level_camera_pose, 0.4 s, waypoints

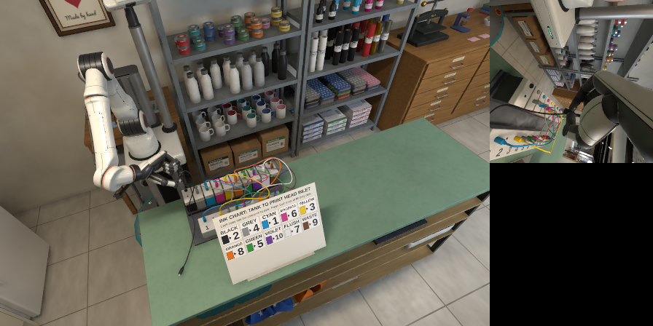R -320 856 739, 80 60 -1, -1 2 100, 0, tips 24 52 155, 26 79 157, 9 64 89, -14 61 79, -31 59 72. Base. Camera 1960, -5 73 69, 100 7 0
R420714435580560499499502600000t500500500i500500500m500500500r500500500l500500500 B500500500

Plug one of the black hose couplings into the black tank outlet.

R421725438579561503496501600000t505523487i505478486l501499500
